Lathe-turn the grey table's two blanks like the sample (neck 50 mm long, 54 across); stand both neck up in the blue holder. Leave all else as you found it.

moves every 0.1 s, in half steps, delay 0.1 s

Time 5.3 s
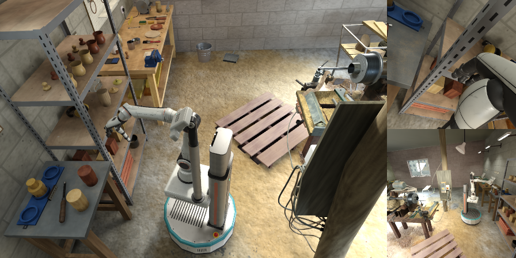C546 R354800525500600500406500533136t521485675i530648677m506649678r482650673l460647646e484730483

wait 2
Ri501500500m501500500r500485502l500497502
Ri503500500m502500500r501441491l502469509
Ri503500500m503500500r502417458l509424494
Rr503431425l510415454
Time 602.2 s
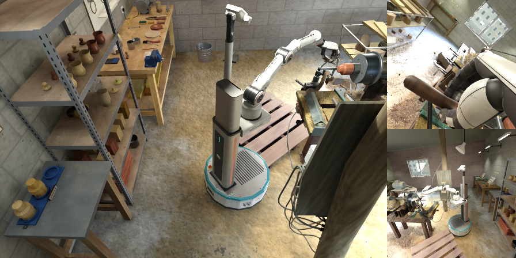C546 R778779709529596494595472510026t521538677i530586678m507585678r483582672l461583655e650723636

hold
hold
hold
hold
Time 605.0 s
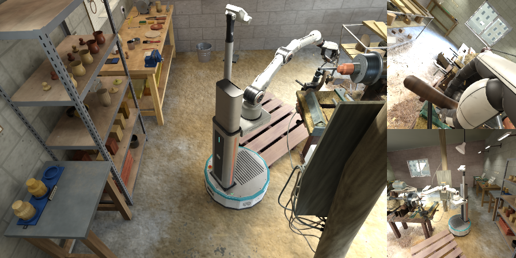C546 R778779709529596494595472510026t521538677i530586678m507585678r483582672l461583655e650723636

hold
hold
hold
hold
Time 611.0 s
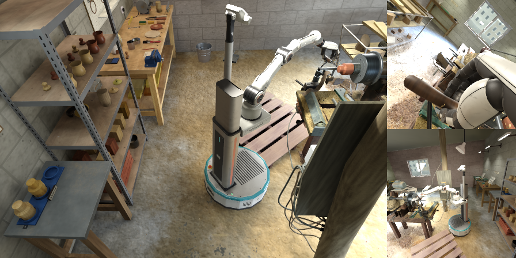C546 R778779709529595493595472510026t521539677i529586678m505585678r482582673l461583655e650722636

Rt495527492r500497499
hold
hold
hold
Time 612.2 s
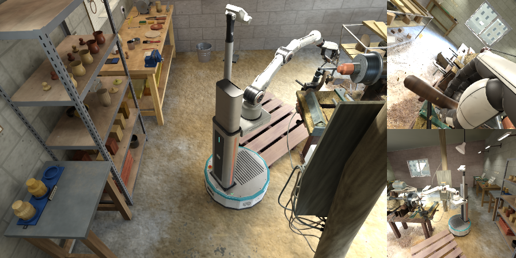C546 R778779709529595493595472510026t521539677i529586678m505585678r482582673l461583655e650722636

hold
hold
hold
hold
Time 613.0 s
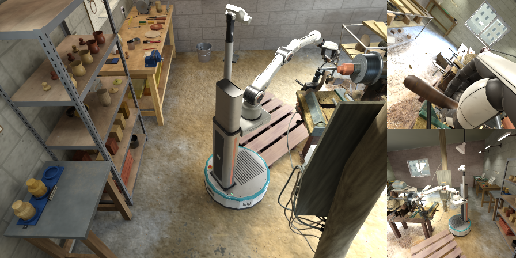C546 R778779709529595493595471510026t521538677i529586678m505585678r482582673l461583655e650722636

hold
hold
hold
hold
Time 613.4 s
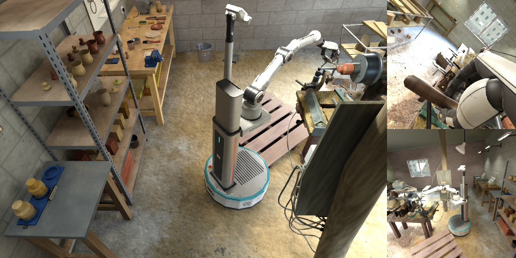C546 R778779709529595493595471510026t521538677i529586678m505585678r482582673l461583655e650722636

R501498493
R500500500502500499500
R499500507501500497500
R497498515501500497500
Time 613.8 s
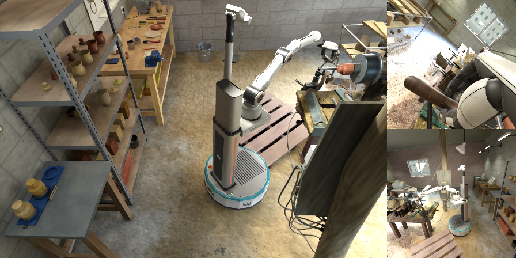C546 R779779709530595494595471509026t520538677i529586678m505585678r482582673l461583655e650723636

R497498520503500496500
R497500517500498496500
R503498510501498497500
R508498503
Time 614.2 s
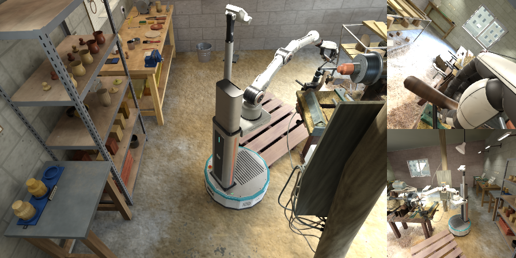C546 R779779714533594495594468510026t519538677i529585678m505585678r482582673l461583655e650726639

R512498496
R512496496
R512496496
R512498496
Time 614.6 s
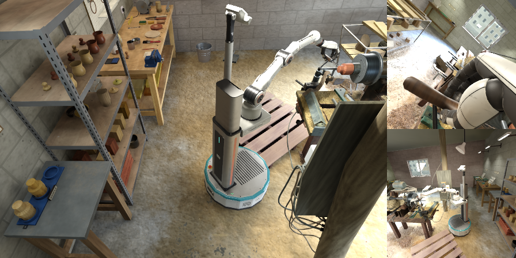C546 R781779714532595495594468510026t519538677i529585678m505585678r482582673l461583655e652729639

R509496495
R507496496
hold
R500498496
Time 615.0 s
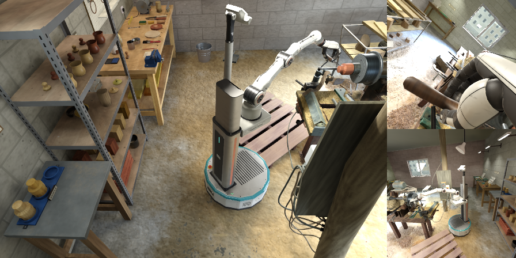C546 R783779714532595495594468510026t519538677i529585678m505585678r482582673l461583655e654734640

hold
hold
hold
hold
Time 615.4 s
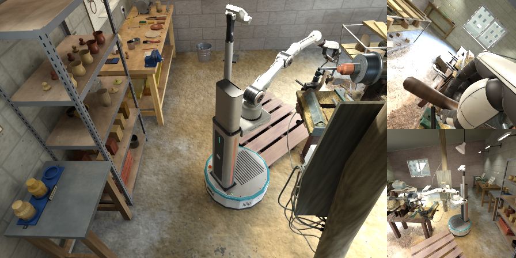C546 R783779714532594495594468510026t519538677i529585678m505585678r482582673l461583655e654733640

Rt499528491i500487495
hold
hold
hold
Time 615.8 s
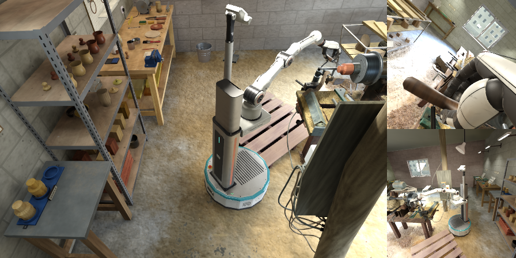C546 R783779714532594495594468510026t519538676i530585677m505585678r482582673l461583655e654733640

R497496495500502500500
hold
R495496496
hold
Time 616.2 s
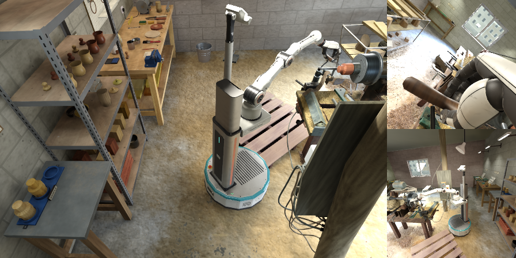C546 R783779714532594495594468509026t519538676i530585677m505585678r482582673l461583655e654733640

hold
R498498496
hold
hold
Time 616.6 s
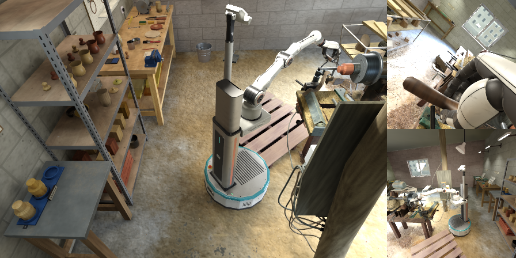C546 R783779714532594495594468509026t519538676i530585677m505585678r482582673l461583655e654733640

Rt500528492
hold
hold
hold
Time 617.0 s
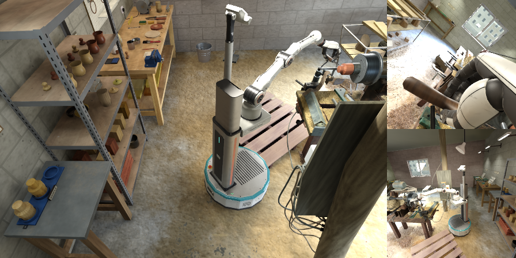C546 R783779714532594495594468509026t519538676i530585677m505585678r482582673l461583655e654733640

hold
R498498496500502500500
hold
hold
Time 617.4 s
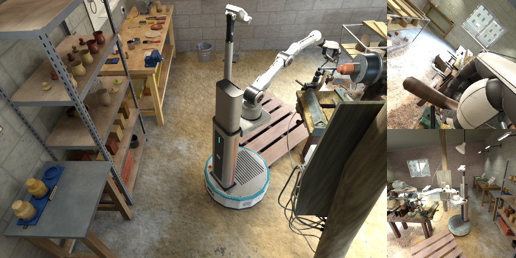C546 R783779714532594494594468508026t519538676i530585677m505585678r482582673l461583655e654734640

hold
hold
Rt501528492
hold
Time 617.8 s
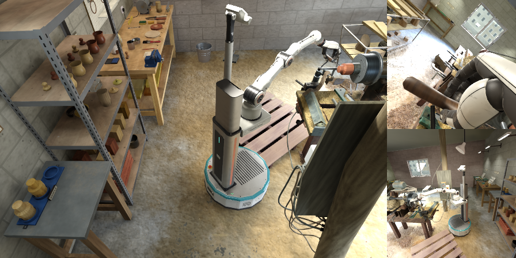C546 R783779714532594494594468508026t520538676i530585677m505585678r482582673l461583655e654734640

hold
hold
hold
R496496497502502499500
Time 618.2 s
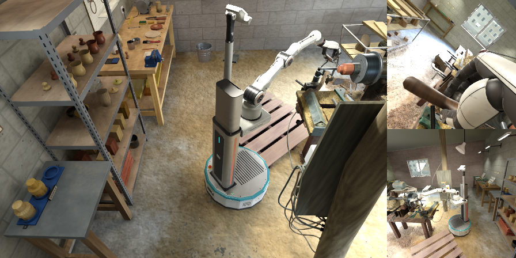C546 R783779714532594494594468508026t520538677i530585677m505585678r482582673l461583655e654734640

hold
hold
hold
hold
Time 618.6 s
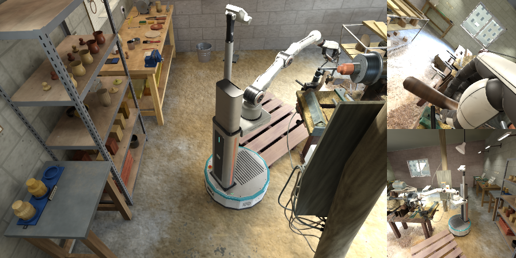C546 R783779714532594495594468507026t520538677i530585677m505585678r482582673l461583655e654733640

hold
hold
hold
hold
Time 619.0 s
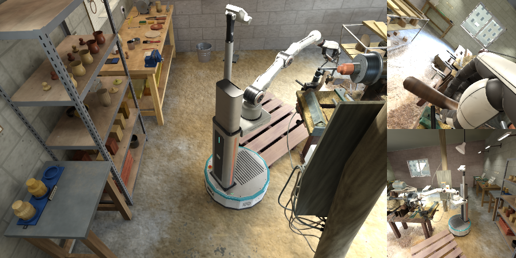C546 R783779714533594494594468507026t520538677i530585677m505585678r482582673l461583655e654733640

R501496493t502528492
R501496488
hold
hold
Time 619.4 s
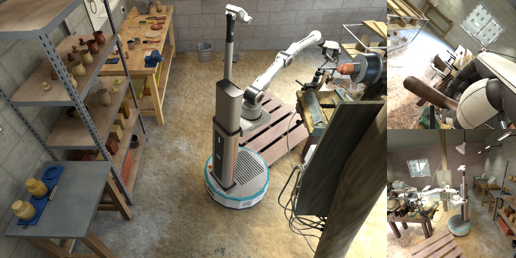C546 R783779713532594495594468507026t521538677i530586678m505585678r482581673l461583655e653732640

hold
hold
hold
hold
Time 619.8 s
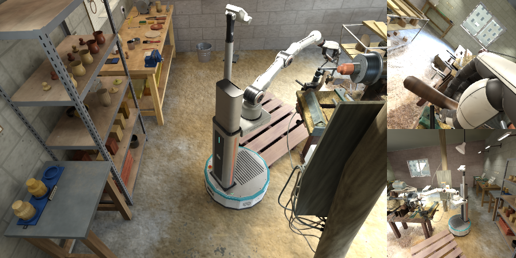C546 R783779713532594495594468507026t521538677i530586678m505585678r482581673l461583655e653732640

hold
hold
hold
R500496491
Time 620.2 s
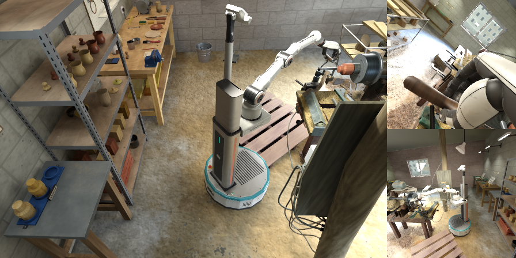C546 R783779713532594495594468507026t521538677i530586678m505585678r482581673l461583655e653732640

hold
R499494489
R499494489500500500500
R500494491
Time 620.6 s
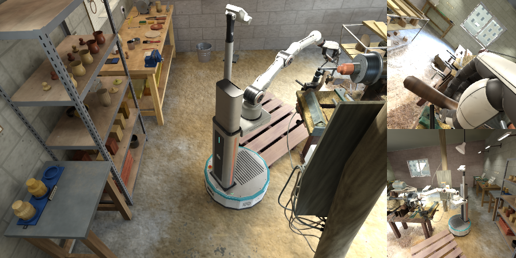C546 R783779713532594495594468508026t522538677i530586678m505585678r482581672l461583655e653731639

hold
Rt499528492
hold
hold
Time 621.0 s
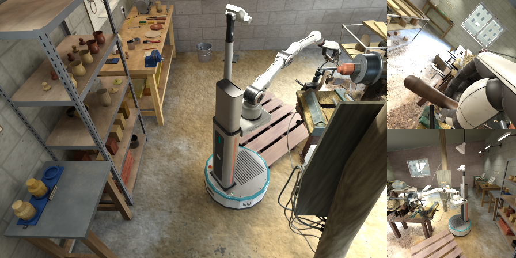C546 R783779713532595494595468508026t522538677i530586678m505585678r482581672l461583655e653732639

hold
hold
R501496497
R501496502
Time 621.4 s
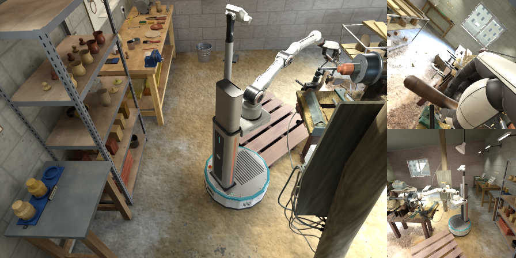C546 R783779713532595494595468507026t522538677i530586678m505585678r482581672l461583655e653732639

hold
hold
hold
hold
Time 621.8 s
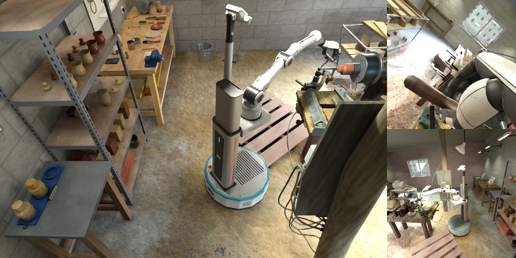C546 R783779713532594494594468507026t521538677i530586678m505585678r482581672l461583655e654734640

hold
hold
hold
hold
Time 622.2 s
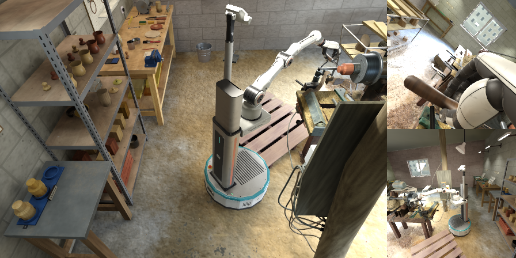C546 R783779713532594494594468507026t521538677i530586678m505585678r482581673l461583655e654734640

hold
hold
R498496496500496500500
hold
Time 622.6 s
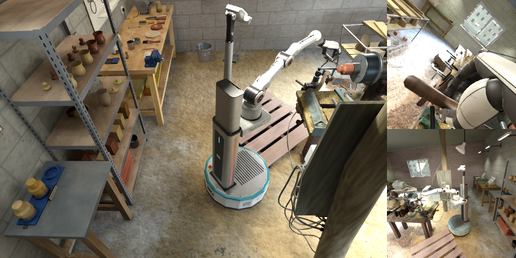C546 R783779713532594495594468508026t521538677i530586678m505585678r482581672l461583655e654733640

R498496496502496499500t498528492r500497499
hold
hold
hold
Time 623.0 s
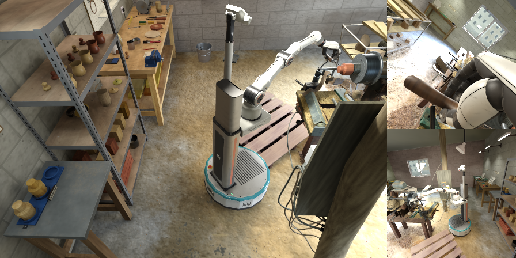C546 R783779714533594496594468510026t521538677i530586678m505585678r482581672l461583655e653731639

hold
hold
hold
hold
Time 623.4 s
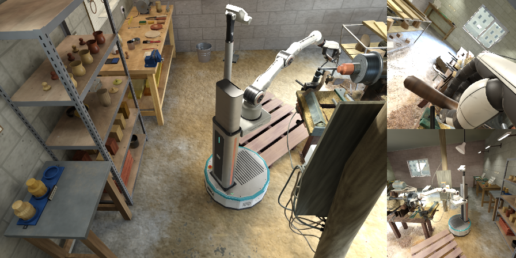C546 R783779714533594496594468510026t521538677i530586678m505585678r482581672l461583655e653731639

R496496493
R497496490
R497496490
hold
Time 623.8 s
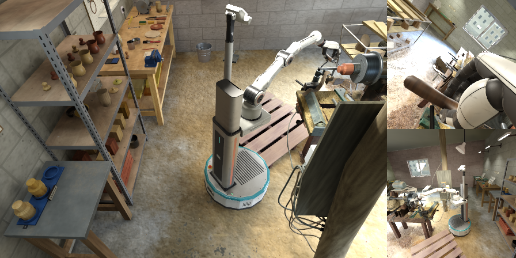C546 R783779713533594496594468510026t521538677i530586678m505585678r482581672l461583655e653730639

hold
hold
hold
hold
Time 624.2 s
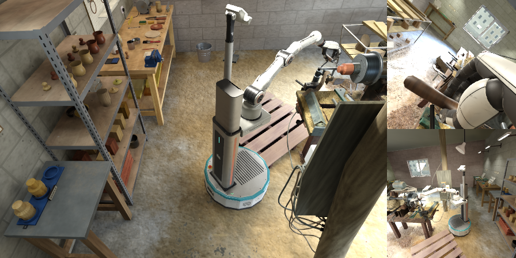C546 R783779713533594496594468510026t521538677i530586678m505585678r482581672l461583655e653729638

hold
hold
hold
R500494491
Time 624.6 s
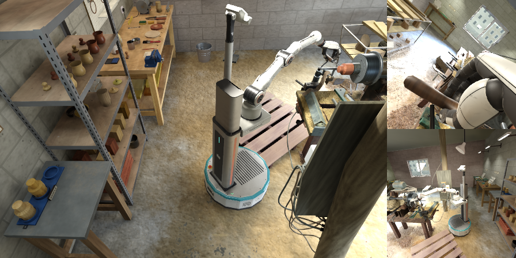C546 R783779713533594496594468510026t521538677i530586678m505585678r482581672l461583655e653729638

hold
R499494489
hold
hold
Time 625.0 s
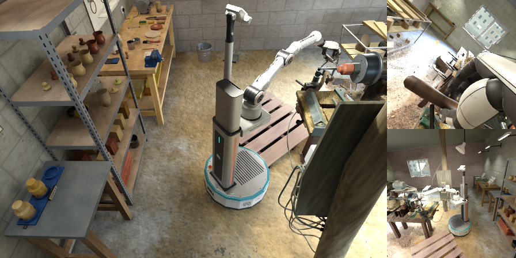C546 R783779713533594496594468510026t521538677i530586678m505585678r482581672l461583655e652729638

R502496490
hold
hold
hold
